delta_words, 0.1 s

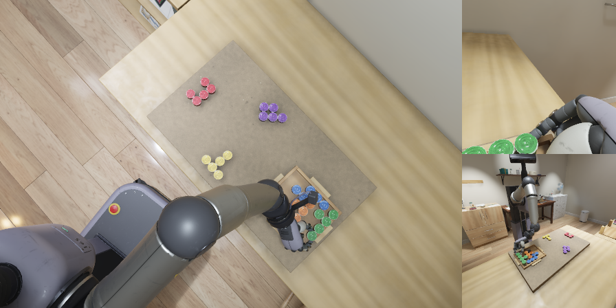R 201 938 -84, 63 78 -1, -3 1 -100, 10, tips 12 23 105, 13 54 106, 6 38 53, -9 36 47. Base. Camera 998, 1 99 13, 100 -1 0

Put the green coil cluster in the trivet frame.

R left 1 down 5 close 10t501512497i502489497m500499501r500500500 B500500500
